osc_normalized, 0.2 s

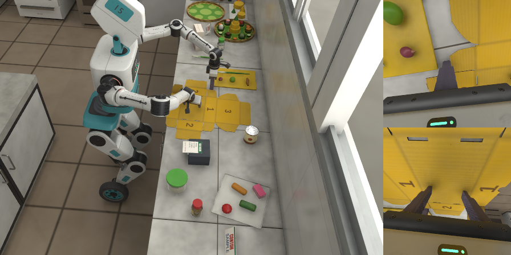R 466 22 19, 11 57 -81, -98 19 0, 84. L 582 197 13, 0 0 -100, -5 -100 0, 0. Base. Camera 478 -1505 1434, 0 69 -73, 100 6 5

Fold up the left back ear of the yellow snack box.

[0.000, 0.000, 0.000, 0.000, 0.000, 0.000, -0.31, 0.001, -0.018, 0.109, -0.159, 0.015, -0.004, 1.00, 0.000, 0.000, 0.000]
